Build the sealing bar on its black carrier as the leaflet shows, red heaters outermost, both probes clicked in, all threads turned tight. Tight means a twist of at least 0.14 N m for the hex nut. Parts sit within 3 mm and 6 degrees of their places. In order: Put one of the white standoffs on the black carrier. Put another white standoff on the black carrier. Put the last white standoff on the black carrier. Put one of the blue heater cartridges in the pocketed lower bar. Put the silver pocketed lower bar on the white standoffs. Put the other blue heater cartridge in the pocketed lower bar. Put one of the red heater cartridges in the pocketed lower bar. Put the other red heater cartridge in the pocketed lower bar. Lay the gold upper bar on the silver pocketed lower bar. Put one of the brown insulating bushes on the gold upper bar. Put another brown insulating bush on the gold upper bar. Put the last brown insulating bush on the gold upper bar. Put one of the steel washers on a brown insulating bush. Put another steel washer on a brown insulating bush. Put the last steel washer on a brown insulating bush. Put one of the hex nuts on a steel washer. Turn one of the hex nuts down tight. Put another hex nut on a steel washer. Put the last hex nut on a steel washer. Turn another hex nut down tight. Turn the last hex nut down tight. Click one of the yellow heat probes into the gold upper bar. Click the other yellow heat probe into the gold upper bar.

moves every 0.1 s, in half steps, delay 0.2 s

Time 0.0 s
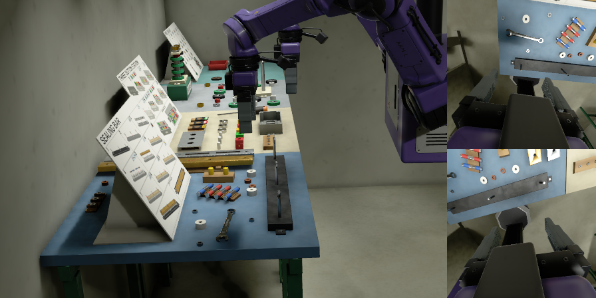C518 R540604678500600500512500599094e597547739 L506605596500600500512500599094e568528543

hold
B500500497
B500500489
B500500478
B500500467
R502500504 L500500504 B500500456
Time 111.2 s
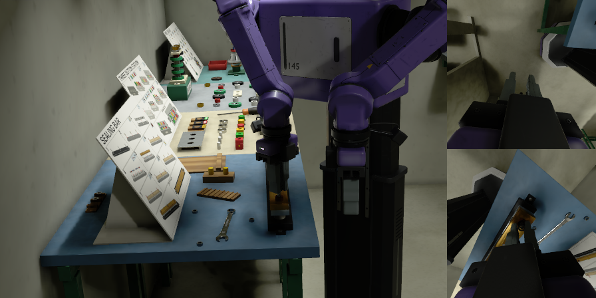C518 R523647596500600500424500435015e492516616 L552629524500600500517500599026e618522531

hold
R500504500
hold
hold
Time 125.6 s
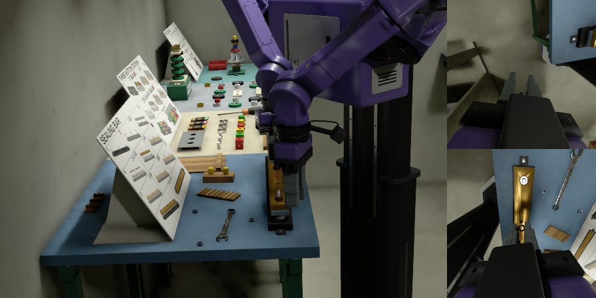C518 R524635618500600500402500482015e494508648 L526629537500600500541500591026e592522527

B499500494
B499500496
B500500497
hold
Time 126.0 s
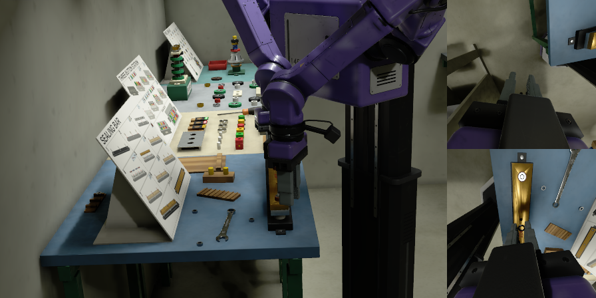C518 R524635619500600500401500484015e495508650 L524629539500600500544500590026e589522527

hold
hold
hold
hold
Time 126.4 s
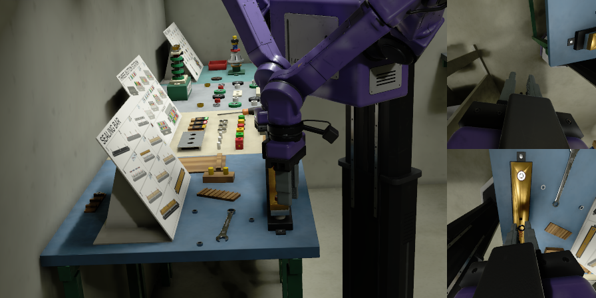C518 R523635619500600500401500485015e495508651 L523629539500600500544500590026e588522527

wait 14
B500500499
B500500496
B500500492
B500500490
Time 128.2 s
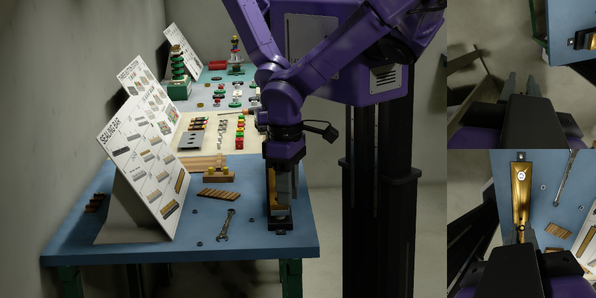C518 R523635619500600500401500485015e495508651 L523629539500600500544500590026e588522527

hold
hold
hold
hold
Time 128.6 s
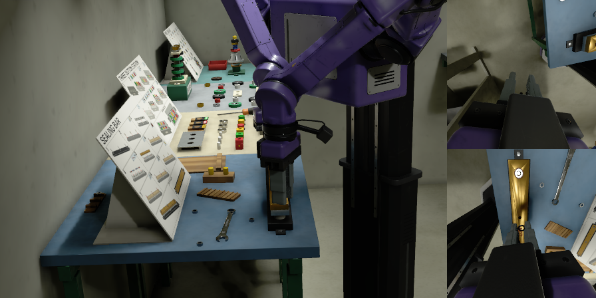C518 R523635621500600500401500487015e495508652 L521629540500600500546500589026e586522527

hold
hold
hold
hold
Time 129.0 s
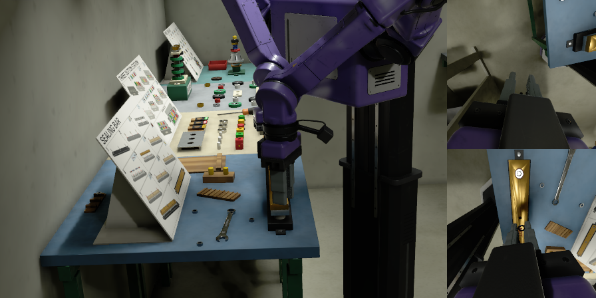C518 R523635620500600500401500487015e495508652 L521629540500600500546500589026e586522527

hold
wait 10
B501500504
B503500516
B505500533
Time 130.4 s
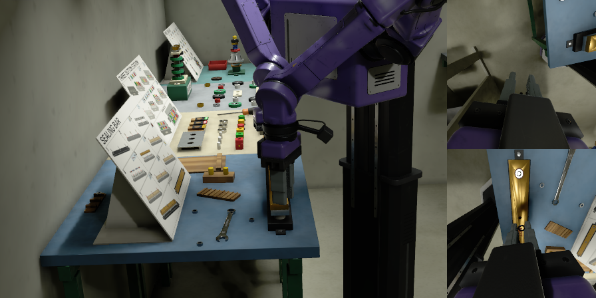C518 R523635620500600500401500487015e495508652 L521629540500600500546500589026e586522527

L502500498 B507500549
R502500496 L504502496 B509501559
B511501564
B510501561
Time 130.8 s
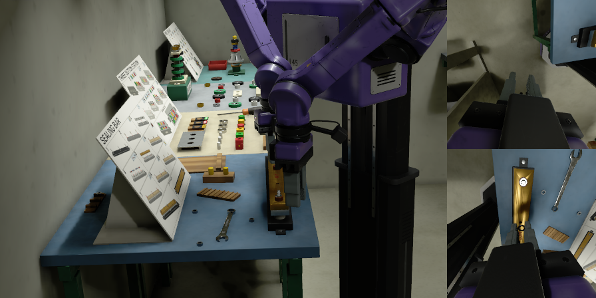C518 R524635615500600500402500478015e493508644 L529629535500600500538500593026e595522527

B509500552
B506500539
B503500522
L498498504 B501500504
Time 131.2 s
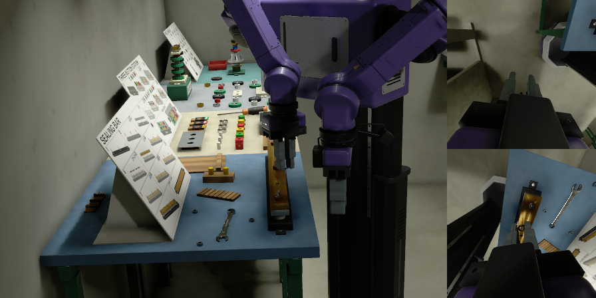C518 R528635603500600500408500461015e493508627 L548629525500600500521500598026e614522530

R498500504 B500500489
L496498502 B500500477
B500500466
L496500500 B500500455
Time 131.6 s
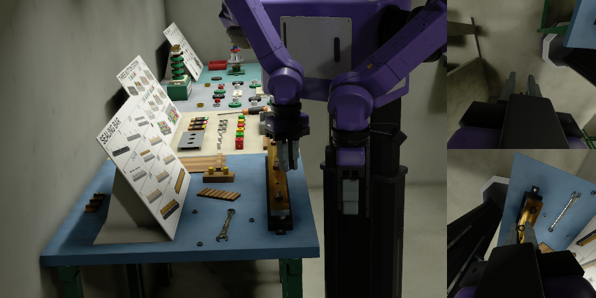C518 R529635602500600500409500459015e493508624 L551629524500600500518500598026e616522531

B500500446
B500500439
L498498502 B500500433
B500500427
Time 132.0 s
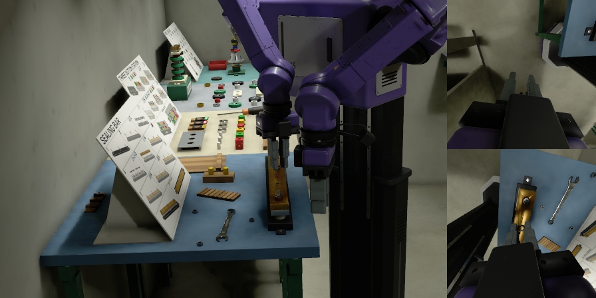C518 R522635608500600500404500473015e490508638 L532629529500600500533500595026e595522525

B500500423
L498500500 B500500422
B500500422
R500498502 B500500423
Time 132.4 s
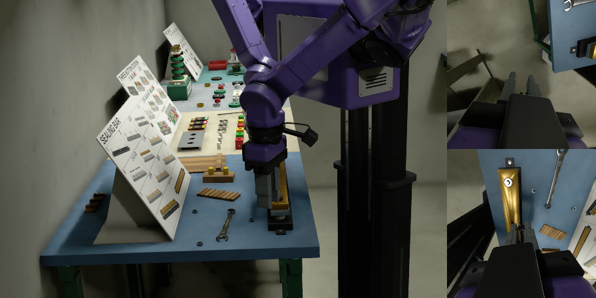C518 R515635620500600500400500495015e490508656 L507629540500600500553500585026e567522522

B500500426
B500500432
B500500439
L502500500 B500500447
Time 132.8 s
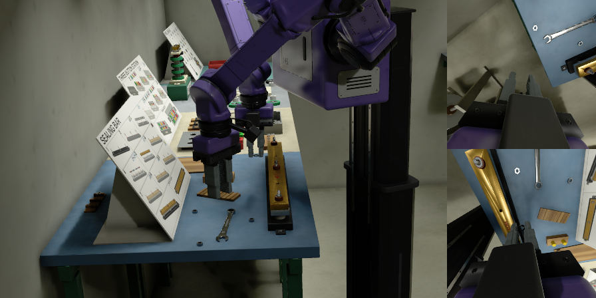C518 R511635632500600500401500515015e493508670 L487629555500600500569500573026e545522524

B500500455
L502500498 B500500466
R500500498 B500500477
L502500498 B500500488
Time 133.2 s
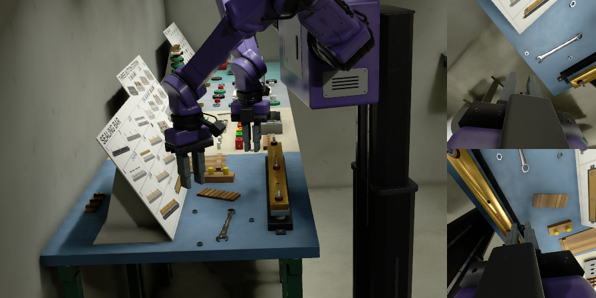C518 R509635643500600500405500532015e499508684 L472629571500600500581500559026e523522531

L502500498 B495500495
R502500498 L502500498 B482500496
B467500493
B460500490
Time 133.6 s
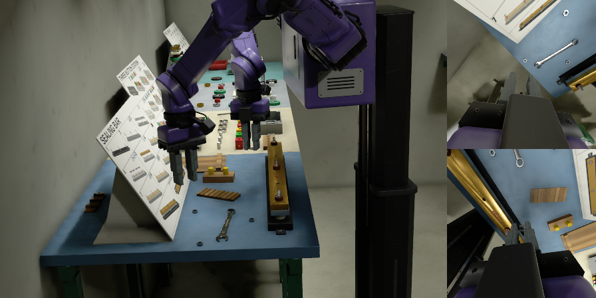C518 R509635644500600500407500536015e500508686 L470629574500600500583500556026e521522532

B464500490
B477500493
hold
hold
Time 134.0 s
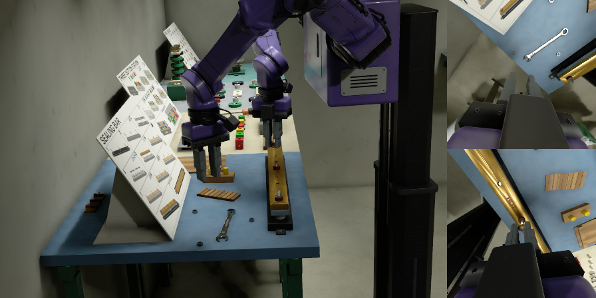C518 R528635647499600500408499538015e519508688 L486628578499600500584501554026e535522535

hold
hold
hold
hold
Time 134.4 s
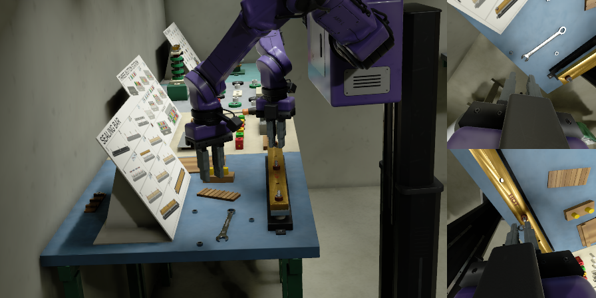C518 R525636647500600500408500538015e518508689 L484630578501600500584499554026e534522535

hold
hold
R492506504
R494510512
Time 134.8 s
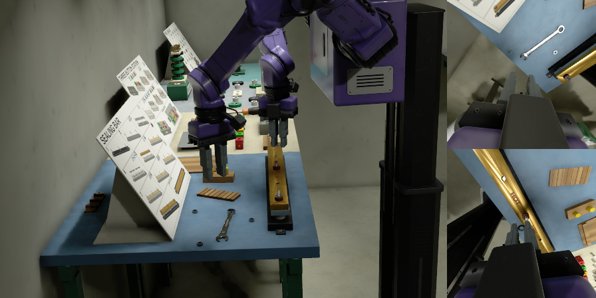C518 R527635647499600500408499538015e519508689 L486629578500600500584500554026e535522535

R496514516500500498500
R496514514
R494510508
hold
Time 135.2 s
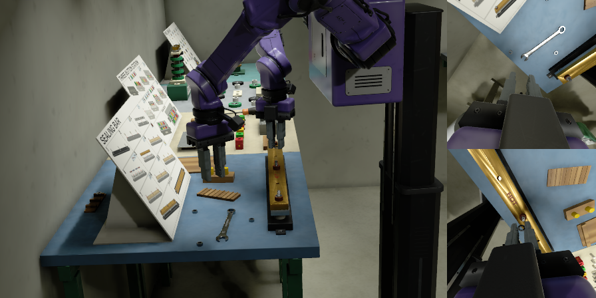C518 R526637649500600500408500538015e517509689 L485629578500600500584500554026e535522535

hold
hold
hold
hold
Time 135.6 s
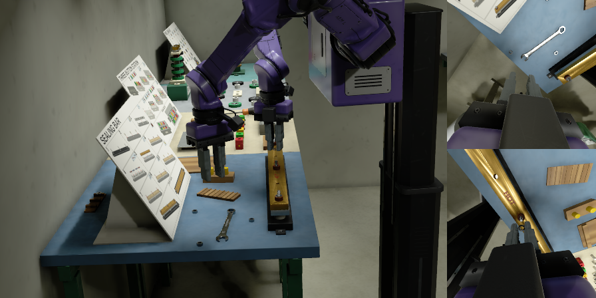C518 R525638650501600500408501538015e517509689 L485629578500600500584500554026e535522535

R500514500
R500528500500500502500
R500536500e495522466
R500536500e483528478
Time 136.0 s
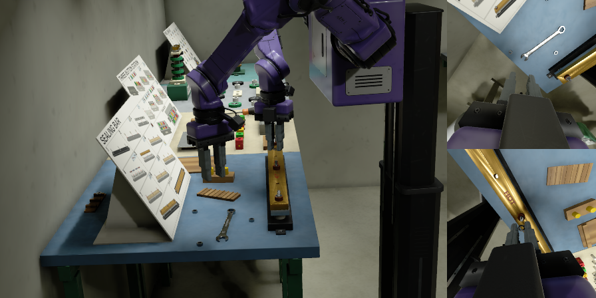C518 R525639650501600500408501538015e517509688 L485629578500600500584500554026e535522535

R500532500e480530489
R500526502e486524490
R500522500e488520492
R500520500e488520492
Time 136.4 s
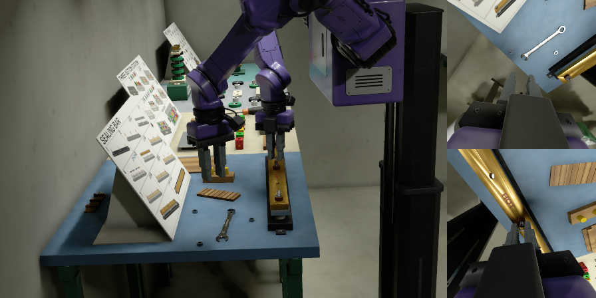C518 R525646650500600500408500538015e514515682 L485629578500600500584500554026e535522535

R500514500e492514494
hold
hold
hold
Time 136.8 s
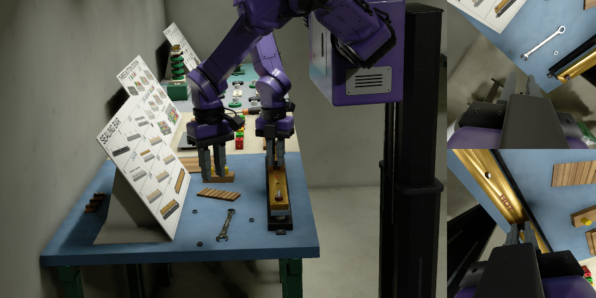C518 R525650650500600500408500538015e513518681 L485629578500600500584500554026e534522535

R500500500500500500507
hold
hold
hold
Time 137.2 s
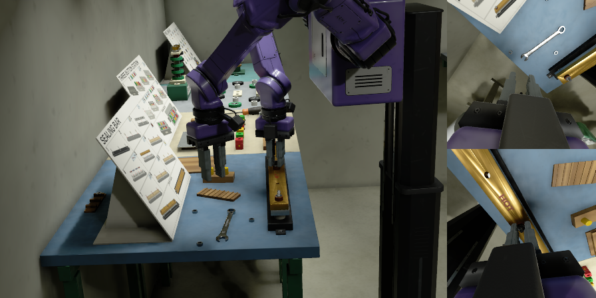C518 R525650650500600500408500538022e513518681 L485629578500600500584500554026e534522535

hold
hold
R500486500e493496520
R500470500e493488536
R500446500e499472554
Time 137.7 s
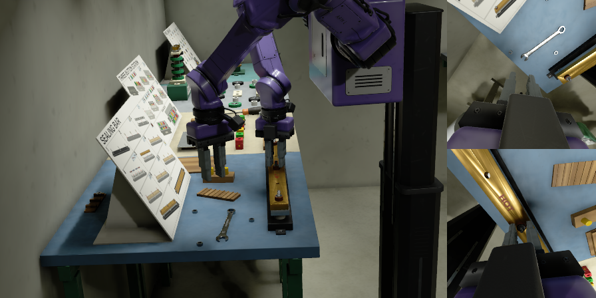C518 R525649650500600500408500538022e512518682 L485629578500600500584500554026e534522535

R502432502e508464562
R500436500
R500454500
R500476500
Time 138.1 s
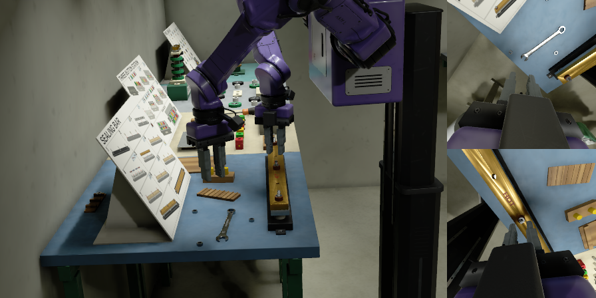C518 R525639650500600500408500538022e513514690 L485629578500600500584500554026e534522535

hold
hold
hold
hold
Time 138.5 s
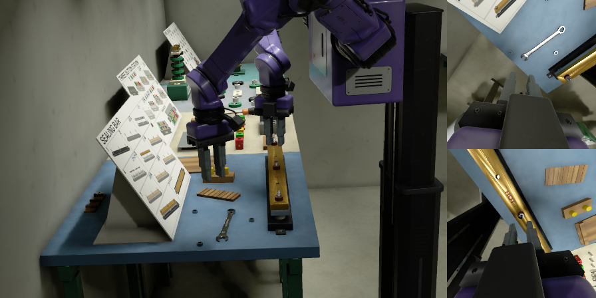C518 R525635650500600500408500538022e514510696 L485629578500600500584500554026e535522535

hold
B501500500
B510500501
B524500504
B536500507
B540500508
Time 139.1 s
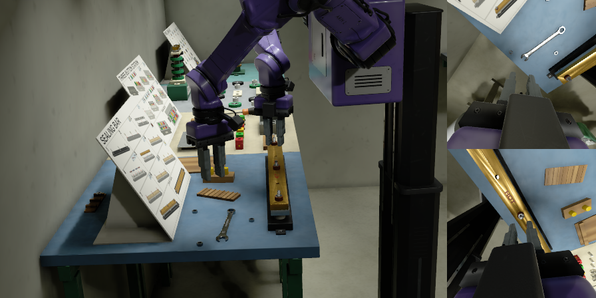C518 R524635650499600500408499538022e512511696 L484629578500600500584500554026e533522535

B533500506
B517500504
B504500506
B499500513
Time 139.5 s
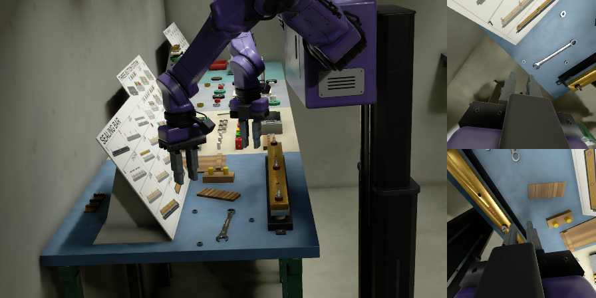C518 R507635648501600500407500537022e496511694 L468630576501600500583499555026e519522533

B499500524
L500500498 B500500535
B500500546
R492502496 B500500555
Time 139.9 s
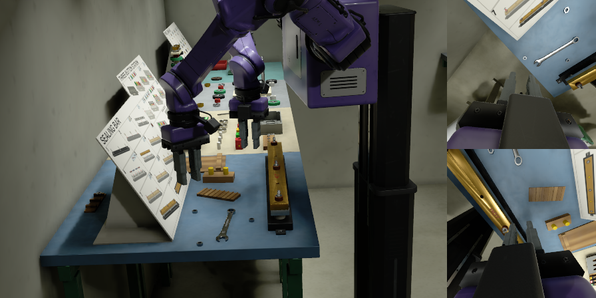C518 R509634645499600500405499532022e492511688 L474628571499600500580501560026e527522530

L504498498 B500500563
B500500570
B500500575
B500500577
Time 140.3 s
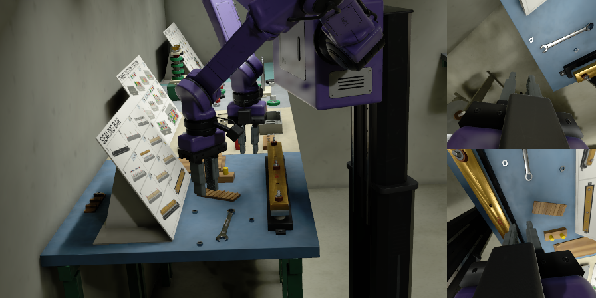C518 R508635633500600500401500515022e486511673 L487629554500600500568500573026e550522524

B500500578
B501500578
L502500500 B501500576
B500500571
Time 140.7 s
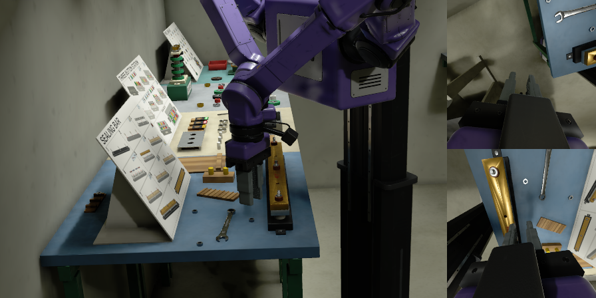C518 R513635621500600500400500494022e482511658 L508629540500600500552500585026e572522522

B500500565
B500500558
B500500550
L498500502 B500500540
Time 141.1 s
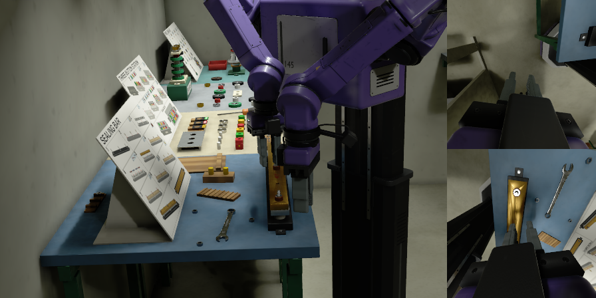C518 R520635610500600500404500473022e482511639 L533629529500600500533500595026e599522525

B500500529
L498500502 B500500518
R498500502 L496498502
hold
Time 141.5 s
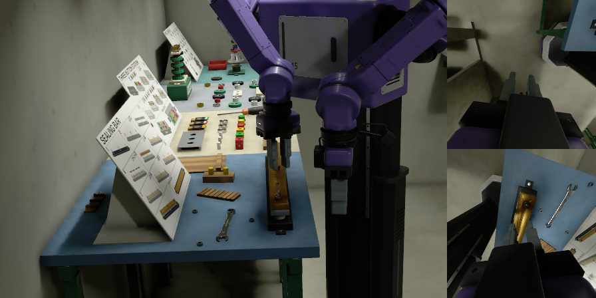C518 R525635604500600500408500461022e484511628 L548629525500600500520500598026e614522530

hold
hold
hold
R498500500
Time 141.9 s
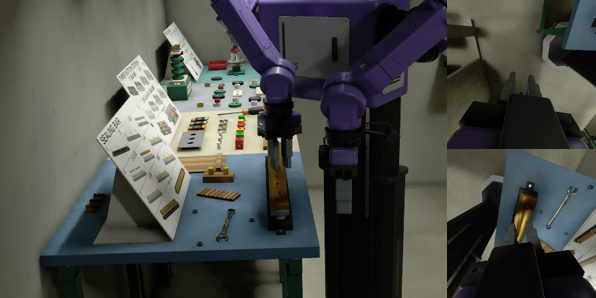C518 R525635603500600500408500460022e484511627 L549629525500600500519500598026e615522531

R488498500500502500500
R470496501500504500500
R442492501500506500500
R414488502500510500500
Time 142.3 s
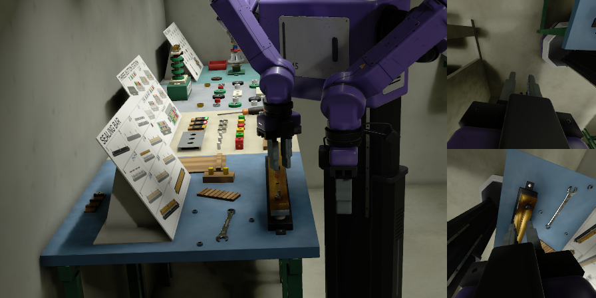C518 R524635603500600500408500460022e483510627 L549629525500600500519500598026e615522531

R394484505500514500500e426498572
R382482505500516500500e422502584
R378478507500516500500e428504592
R378472507500516502500e440504596
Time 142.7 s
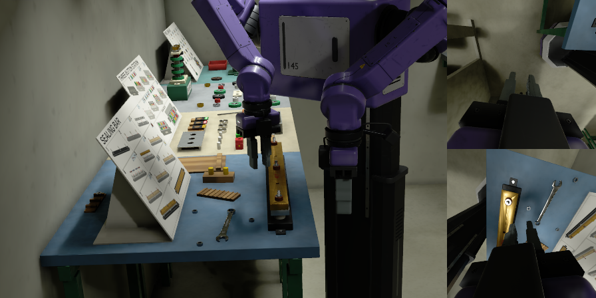C518 R510633603500600500406500466022e473510636 L549629525500600500519500598026e615522531

R380468509500518502500
R380464511502518502500
R382458513502516502500
R384452515502514502500e478510591
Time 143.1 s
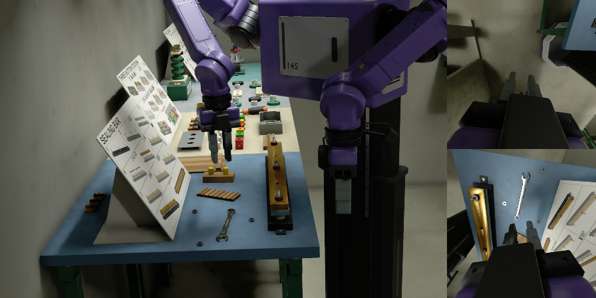C518 R487628605500600499403500476022e460511655 L549629525500600500519500598026e615522531

R388446517500514502500
R390440521500514502500
R397430525502514502500
R403424527502514500500e506502566
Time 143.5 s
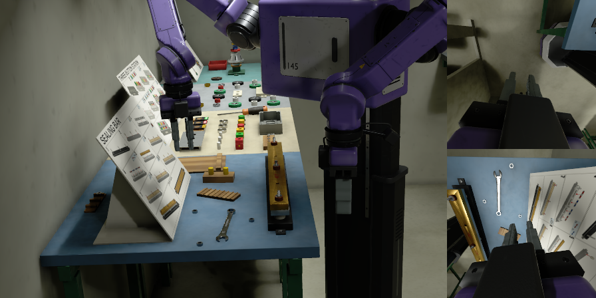C518 R464619607500600500401500486022e455513673 L549629525500600500519500598026e615522531

R407420526502514500500e507502558
R405422528500516502500e509502548
R399430533502516502500e509502536
R395442535502516502500e503506524
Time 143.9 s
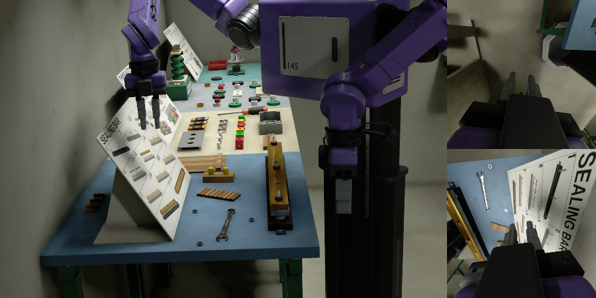C518 R446605612501600500400501495022e456513687 L549629525500600500519500598026e615522531

R389464535e492514514
R387488537e484524504
R391522539e476534499
R401552541500502502500e472542497
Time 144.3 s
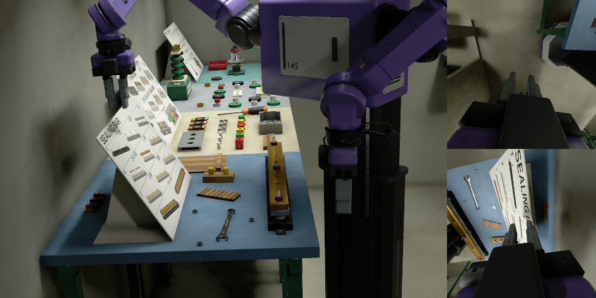C518 R426594618501600500400501505022e456515693 L549629525500600500519500598026e615522531

R419580542e470546501
R441596544e472550505
R463608543e476550507
R479614541e480550509
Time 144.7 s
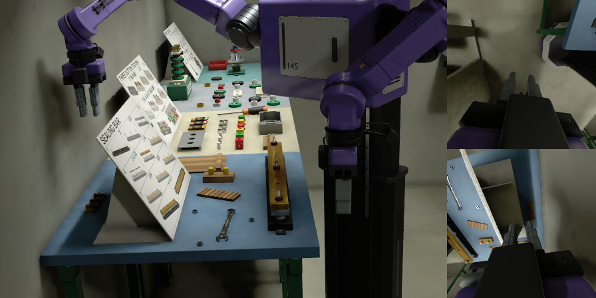C518 R406605627501600500400501506022e450525693 L549629525500600500519500598026e615522531

R489614540e482548508
R495614542500500502500e484548510
R497612548e486548510
R497608550e488546510
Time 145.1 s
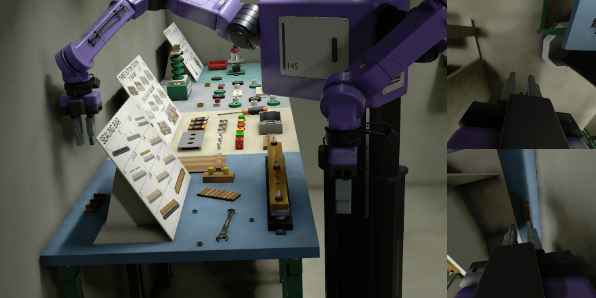C518 R402627635501600500400501506022e446535695 L549629525500600500519500598026e615522531

R495600552e490544508
R495590552e492542508
R495582554e494542510
R495574554
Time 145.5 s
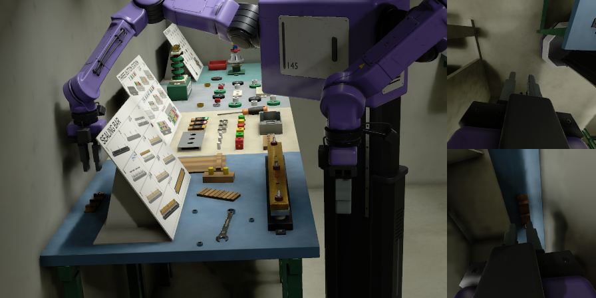C518 R401647645501600500400501506022e444543696 L549629525500600500519500598026e615522531

R497558544
R497538530
R498518514
hold
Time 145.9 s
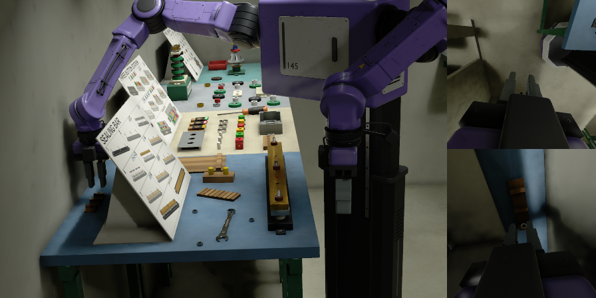C518 R400660654500600500400500506022e444548698 L549629525500600500519500598026e615522531

hold
hold
R498506500
R496512502500498500500
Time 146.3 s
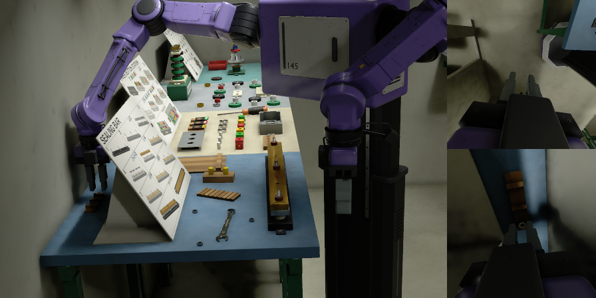C518 R400662655500600500400500506022e443549698 L549629525500600500519500598026e615522531

R498516502
R500514500
R500510500
hold
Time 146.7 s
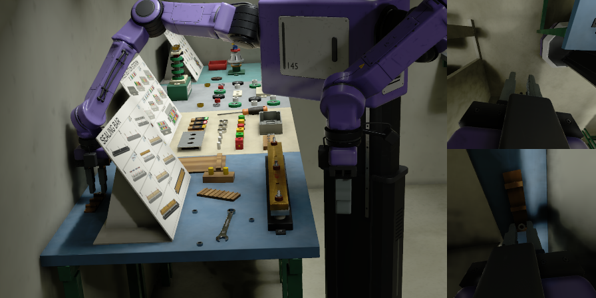C518 R400664656500600500400500505022e443550697 L549629525500600500519500598026e615522531

hold
hold
R500502500500500500491
hold
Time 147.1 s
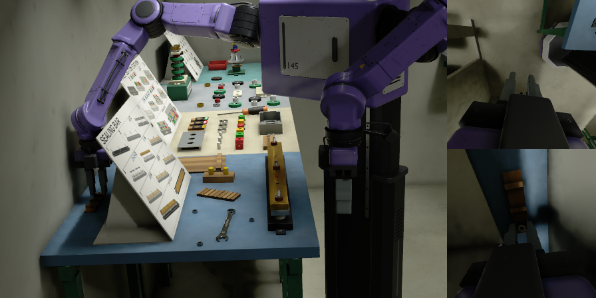C518 R400665656500600500400500505022e443550696 L549629525500600500519500598026e615522531

hold
hold
R502488500 L496496500500496500500
R504472498 L492492498500492500500
R504444490 L484484498500484500500
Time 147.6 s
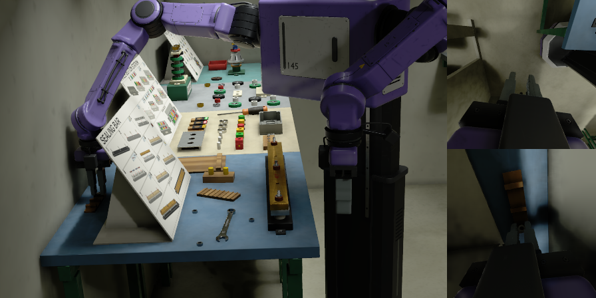C518 R400665656500600500400500505015e443550696 L549629525500600500518500598026e614522531

R507420480e515474530 L478476497500476500500
R507402468e517468528 L470468497500468500500
R507392458e514462516 L468466495500464500500
R505388452502498498500e512454502 L464464495500462500500
